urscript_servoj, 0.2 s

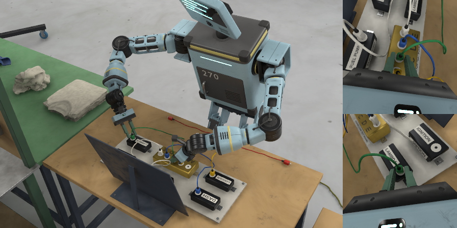R joints 101 66 -109 99 -58 36 -59, 496 -285 67, 26 61 -75, 92 -39 0, 26. L joints 89 27 -88 82 -77 50 -46, 524 2 71, 0 -65 -76, -100 0 0, 26. Torso joints 476. Base. Camera 1569 840 1419, -61 -48 -63, -57 82 -8
servoj([1.7578, 1.1549, -1.8969, 1.7193, -1.0151, 0.6270, -1.0220]) # right
rq_move(195) # right
servoj([1.5550, 0.4657, -1.5413, 1.4351, -1.3367, 0.8649, -0.7998]) # left
rq_move(195) # left
set_torso([0.476])
set_base([0.000, 0.000, 0.0000])

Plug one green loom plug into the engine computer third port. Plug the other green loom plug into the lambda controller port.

servoj([1.7914, 1.1962, -1.8860, 1.7496, -1.0235, 0.6687, -1.0040]) # right
servoj([1.5854, 0.5008, -1.5309, 1.4760, -1.3236, 0.8975, -0.7781]) # left
set_base([0.000, 0.000, 0.0001])
